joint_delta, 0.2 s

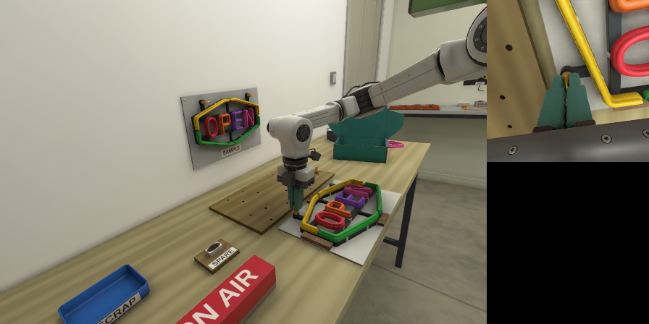R joints 39 69 -101 107 -113 86 162, 702 132 40, 0 0 -100, -100 2 0, 7. Torso joints 511. Base. Camera 391 653 396, 66 -67 -33, -73 -68 -9

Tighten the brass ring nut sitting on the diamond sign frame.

R500500500499500500500528 B500500500
